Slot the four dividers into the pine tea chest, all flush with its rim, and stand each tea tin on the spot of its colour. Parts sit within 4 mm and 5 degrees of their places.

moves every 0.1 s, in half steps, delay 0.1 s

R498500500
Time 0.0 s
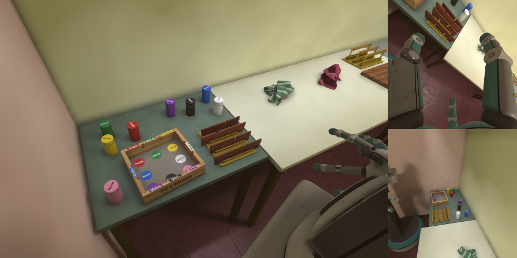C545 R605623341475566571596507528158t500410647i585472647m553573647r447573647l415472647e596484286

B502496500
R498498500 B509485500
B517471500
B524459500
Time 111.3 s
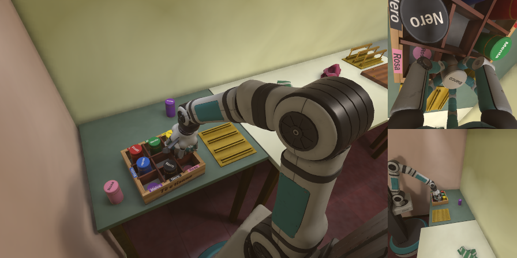C545 R488672394483595526507475596047t500471646i530490646m521528646r482525646l472491646e545553309

hold
R502500500t500499500i501500500m500501500r500501500
Rt500499500l499500500
Rt500497500i503500500m501502500r498502500l497499500
Rt500494500i505498500m503504500r496504500l493497500
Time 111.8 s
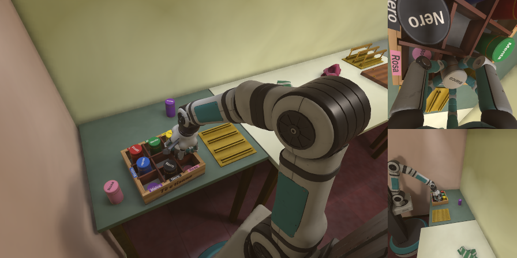C545 R488673395483595526507475596051t500468646i532490646m522530646r481527647l470491646e545554309

Ri505498500m503505500
Rt500496500i503499500m502503500l496498500
R502494500m500501500r499501500
R502480500m499498500
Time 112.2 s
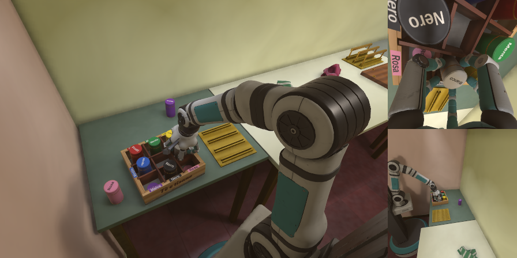C545 R489673394483595526507475596062t500463646i536488646m525534646r478531647l464488646e545554309

R502464502m498498500
R499452508m498497500
R496450523
R491462554502504502500
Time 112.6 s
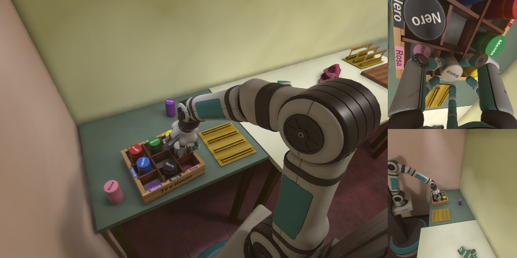C545 R488665396483595526507474596060t500462646i536488646m523531646r478531647l464488646e547553307

R486478582502508502500
R481488599502508502500
R480492605502508502500
R480496607502508502500
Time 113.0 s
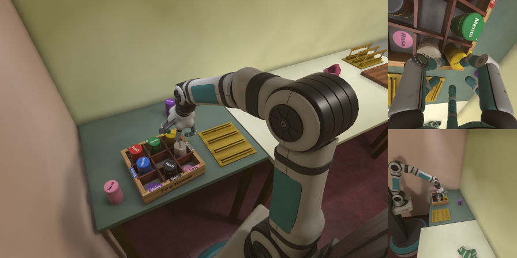C545 R485661410483594528511474596060t500462646i536488646m522531646r478531647l464488646e542555315

R480498605502506502500
R480498605504506501500
R480498605504506501500
R480500605504504501500
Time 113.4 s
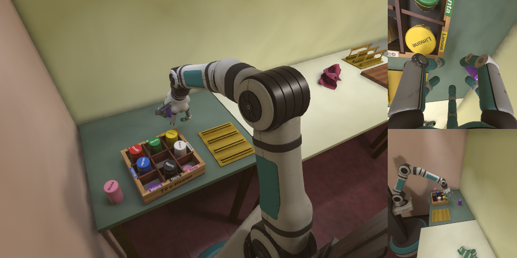C545 R480661433484594530516473595060t500462646i536488646m522531646r478531647l464488646e535562332

R480502605504504501500
R480504603504504501500
R480508597504504501500
R484512584504504501500
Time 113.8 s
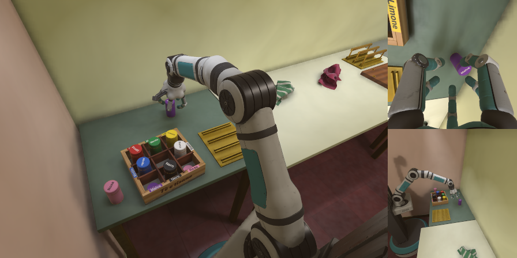C545 R475662459484593532520471594060t500462646i536488646m522531646r478531647l464488646e527578352

R489514565
R493514540502502502500
R495512519
hold
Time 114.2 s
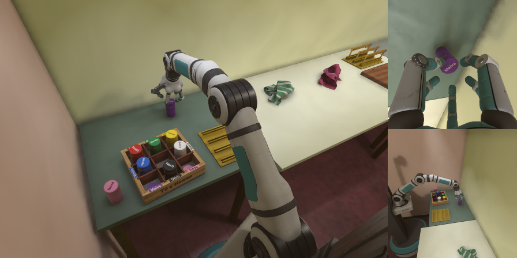C545 R472665471485593533521470593060t500462646i536488646m522531646r478531647l464488646e525586359

hold
hold
hold
R502498500
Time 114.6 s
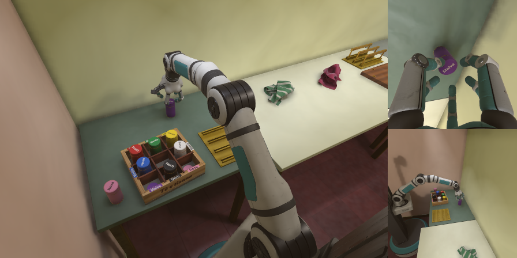C545 R472666471484593534522470593060t500462646i536488646m522531646r478531647l464488646e524587359

hold
R502510500
R500526498
R500538498
R502538498
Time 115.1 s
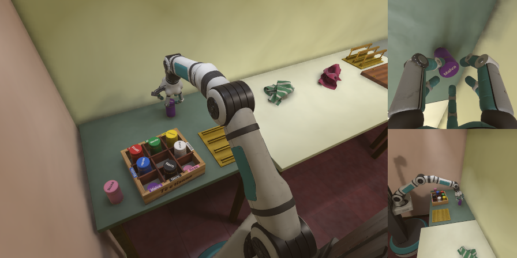C545 R472670471484593534522470593060t500462646i536488646m522531646r478531647l464488646e524588360

R502532498
R502520498
R502512500t500504500i497501500m498497500r503497500l503501500
R502510500i496501500r503496500l504501500
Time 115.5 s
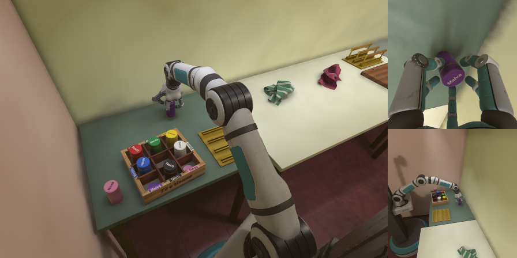C545 R472676471484593534522470593058t500463646i536488646m522530646r478530647l465488646e523590361

R502506498t500504500m497497500r503496500
Rt500504500i496501500m497497500r503496500l504501500
Rt500504500i496501500m501500500r503496500l504501500
Rt500499500i496502500m501500500r503496500l504502500
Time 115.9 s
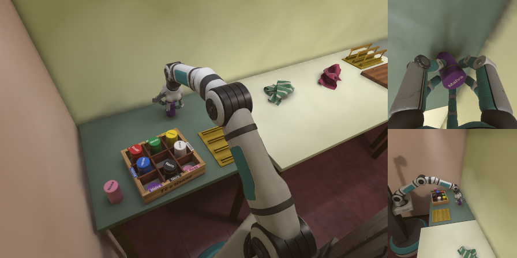C545 R472677471484593534522470593051t500467647i532489646m520528647r481526647l469490646e523590361

Rt500501500i499500500m500498500r501499500l501500500
Rt500507497i492503497m493491496r505492496l507502497
Rt500513495i485505493m489485493r509486492l515505493
R502498498t500515494i480507491m487483491r512483490l519507491
Rm489484492
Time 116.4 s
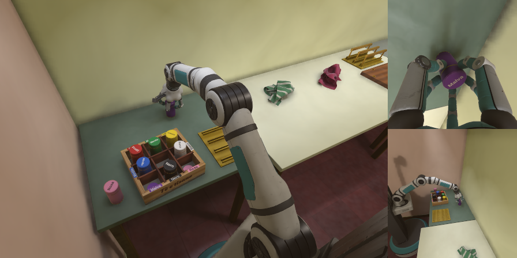C545 R472677471484593534522470593047t500468646i530490646m519527646r482524646l471490646e523590361

hold
Ri482506492
hold
R500494498
R500480498
R502458498
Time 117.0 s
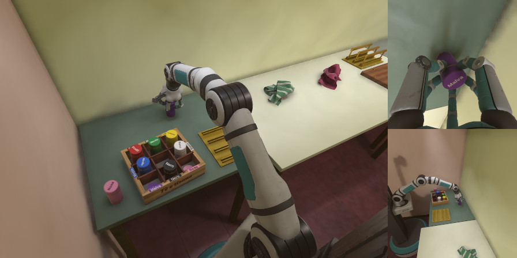C545 R472677471484593534522470593046t500469646i530490646m519526646r483524646l471490646e523590361

R502428498
R501406496
R501396492
R500394486500498500500
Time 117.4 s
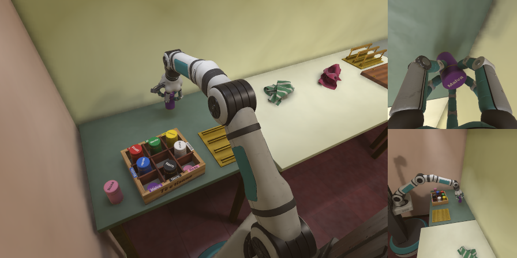C545 R472658470484593534522470593046t500469646i530490646m519526646r483524646l471490646e525585358

R500402476
R498420464500498500500
R496452442500496500500
R494478420500494500500
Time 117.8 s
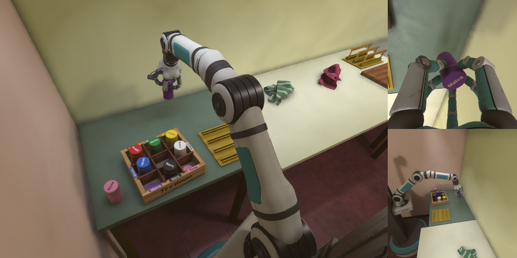C545 R471643465484593534520470593046t500469646i530490646m519526646r483524646l471490646e526579353

R493492404500492500500
R494496395500490500500
R493498392498490500500t500514494i482505492m491484493r512485492
R493498390498490500500
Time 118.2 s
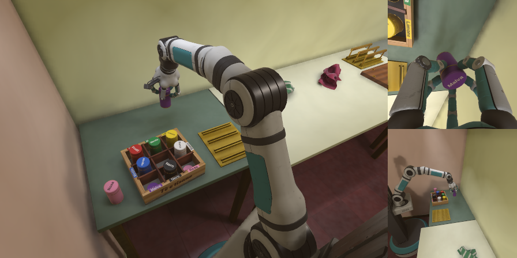C545 R470641444482593533514469594046t500469646i530490646m519526646r483524646l471490646e530567338

R491498392498488500500
R493498392500488500500
R493498392500488500500
R493498392498486500500
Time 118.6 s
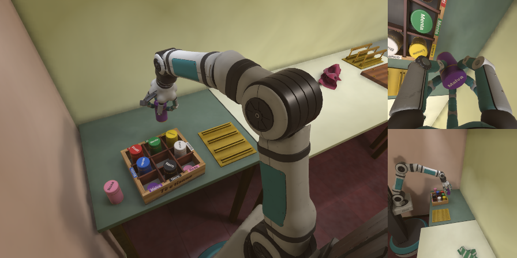C545 R468641418478592532506469595046t500469646i530490646m519526646r483524646l471491646e538556318

R493498394498484498500
R493498394498484498500
R492498394498484500500
R492498394498484500500
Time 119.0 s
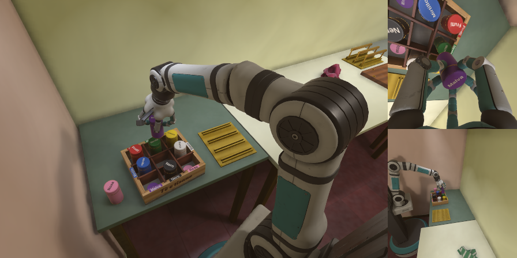C545 R466641395475593529495469595046t500469646i530490646m519526646r483524646l471491646e546553305

R493498394498482500500
R493498394498480500500
R494498397500480500500
R496504405500482500500
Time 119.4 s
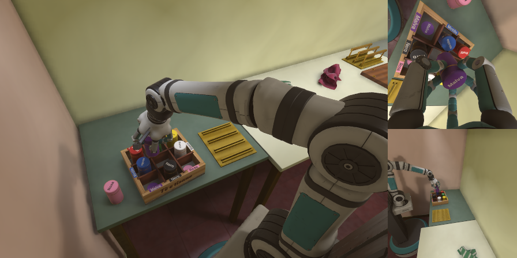C545 R464642375472593525483469594046t500469646i530490646m519526646r483524646l471491646e553552296

R497524423498484500500
R497546446498488500500i482507492m489485493r510485492l518505492
R499560470498492500500
R500560486
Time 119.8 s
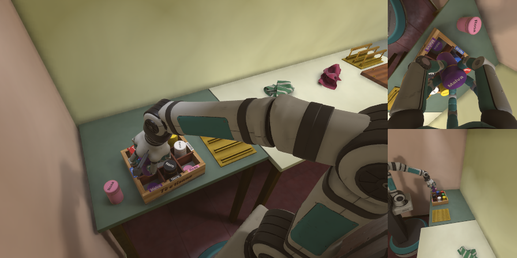C545 R463650360470593522473469591046t500469646i530490646m519526646r483524646l471490646e559552292

R501544496
R502526500
hold
hold
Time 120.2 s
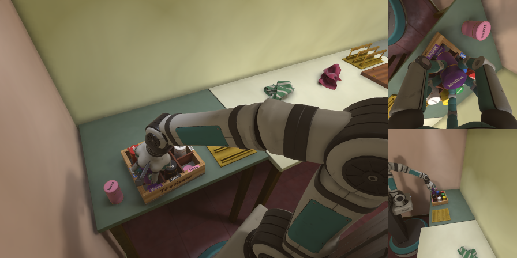C545 R463657359470593522473470591046t500469646i530490646m519526646r483524646l471490646e556552294

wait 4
R502498502
R503500504
Ri481505492m491484493
hold
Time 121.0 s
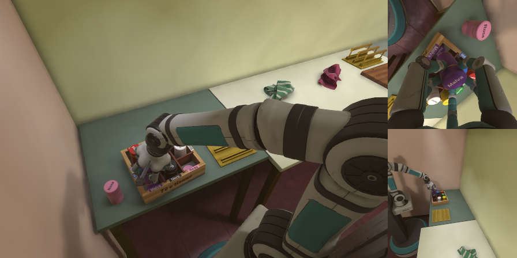C545 R463657360470593522473470591046t500469646i530490646m519526646r483524646l471490646e556552294

hold
R502510502497500496500
R502524502495500495500
R502540502
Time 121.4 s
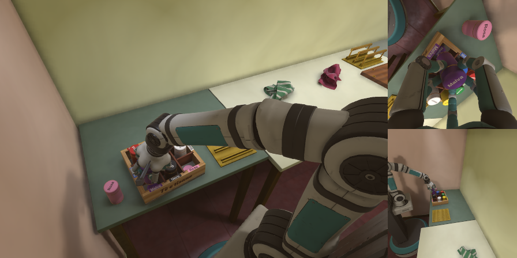C545 R463659360471593521472471592046t500469646i530490646m519526646r483524646l471490646e554552295

R502548502
R502546502500500500500
R502538500
R502526500t500515493
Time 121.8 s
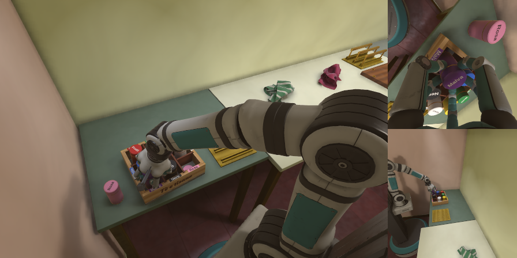C545 R463667360472594520472473592046t500469646i530490646m519526646r483524646l471490646e550552298

R502518500t500512495i486505494m493488495r508489495l513505494
R502512500t500504499i495502499m497496499r503496499l505502499
R504510499t500499500i501500500m500500501r499500500l500499500
Rm501500500l500499500
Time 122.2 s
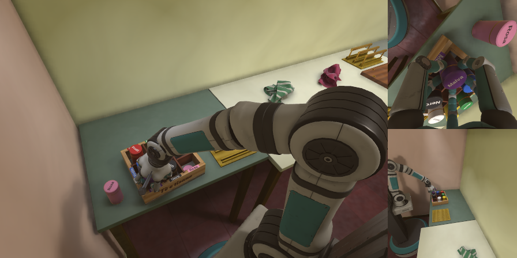C545 R463672360472594520472473592047t500468646i530490646m519527646r483524646l471490646e547552300

R502500502t500499499m500500499r500500499l499500499
Ri500500499m500500499r500501500
Rt500497500i502499500m502502500r499502500l497499500
Rt500496500i504498500m503503500r498504500l496499500
Rt500497500r498503500l497499500
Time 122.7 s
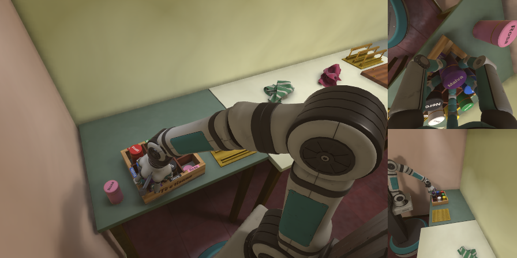C545 R463673360472594520472473592051t500466646i532489646m521528646r481526646l469490646e547552301

Ri502499500m501501500l498499500
R502492500m499499500r499501500
R502480500
R502462500m499500500r499501500l499500500
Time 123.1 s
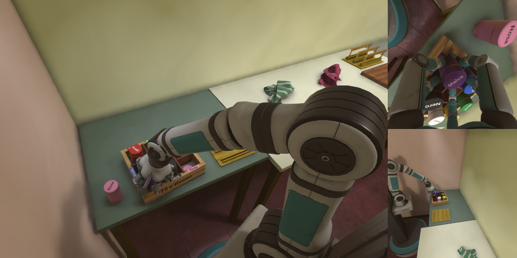C545 R463672360472594520472473592057t500463646i535488646m522530646r479529646l466488646e548552300

R500442500i500501500r499501500
R483436497500496500500i501501500m500501500r499501500l499500500
R457446489500490502500m501501500r499501500
R432466482500486502500l499500500
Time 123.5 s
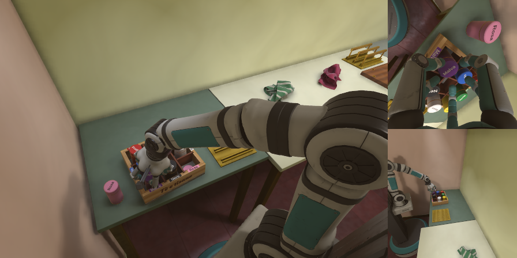C545 R462662359472594519471472592058t500463646i535488646m521530646r479530646l465488646e552552297

R415482476502484502500
R406496476502484502500
R406506476501486504500
R419518480501488504500
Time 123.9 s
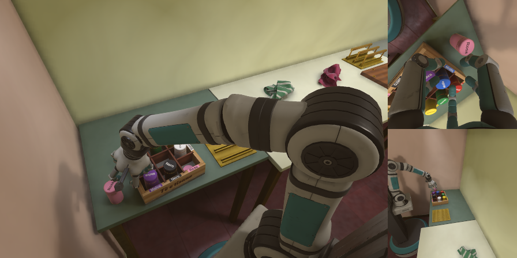C545 R445658355469593517462471588059t500463646i536489646m522531646r478530647l464488646e544553301

R438528484501490504500
R461530489500492502500
R483524495
R497516496
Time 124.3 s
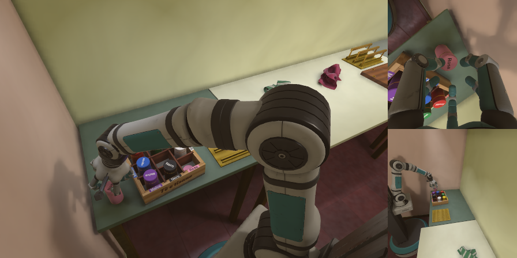C545 R430664351467593515455470584059t500463646i536489646m522531646r478530647l464488646e532555305

R502508500
R502500500500500502500
hold
hold
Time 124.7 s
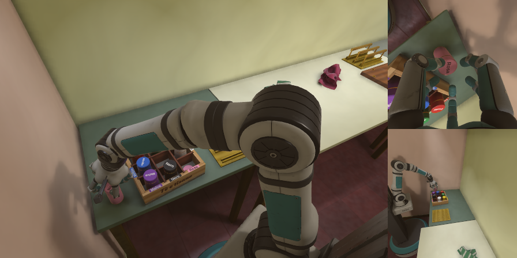C545 R429666351466593515455470584059t500463646i536489646m522531646r478530647l464488646e531556305

hold
R502516500
R504532499
R502540502
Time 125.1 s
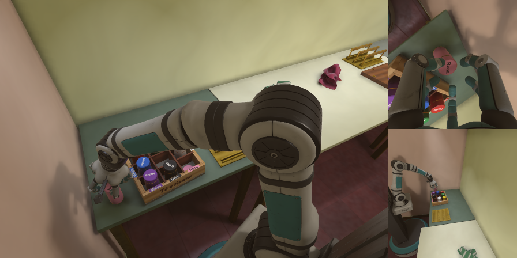C545 R429667350466593515455470584059t500463646i536489646m522531646r478530647l464488646e531556306

R502536502
R504528499
R504518499i499500500m499499500r501499500l501500500
R502512500t500504500i496501500m497497500r503496500l504501500
